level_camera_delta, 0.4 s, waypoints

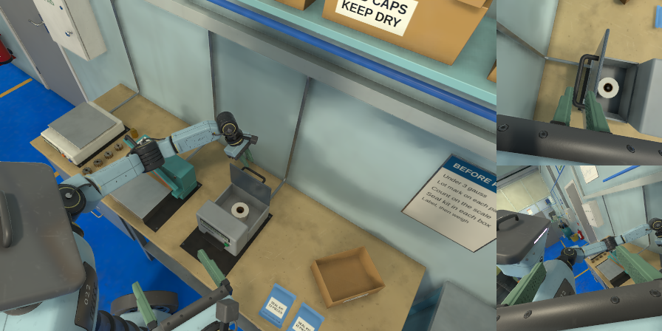R -112 559 175, -58 13 80, 81 21 55, 110. L 35 1026 772, 40 91 -12, -59 15 -80, 20. Camera 2078, 3 81 59, 100 -3 0

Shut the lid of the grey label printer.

R500500500 L534578491500500500500
